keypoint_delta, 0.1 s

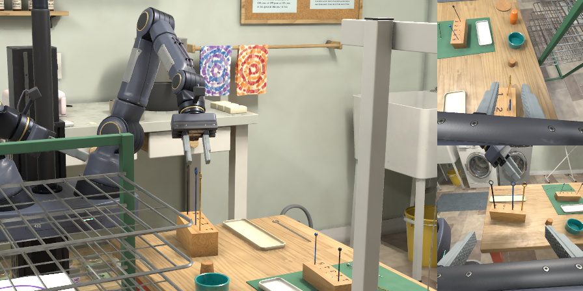R -330 351 1631, 81 46 36, 43 -6 -90, 110. L -46 384 1725, 14 74 -66, -98 0 -21, 35. Camera 622, 0 20 98, 100 -1 0

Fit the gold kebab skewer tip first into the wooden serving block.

R500500500 L503520484512500502488500497
